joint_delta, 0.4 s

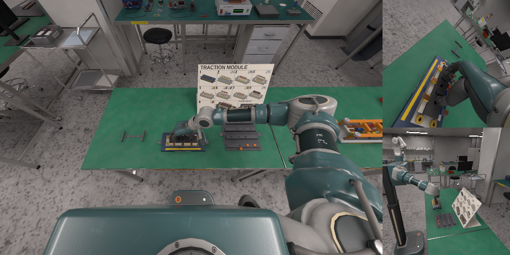R joints 71 35 -108 105 76 -30 -20, 413 46 60, 6 2 -100, 0 100 2, 65, tips 15 7 124, 24 86 126, 7 87 126, -10 40 65, -22 40 59. Torso joints 784. Base. Head 0 60. Camera 120 -3 688, 50 0 -87, 0 -100 0

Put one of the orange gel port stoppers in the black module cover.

R519509510524507481512499t500500500i500500500m500501500l501499501 B500500500
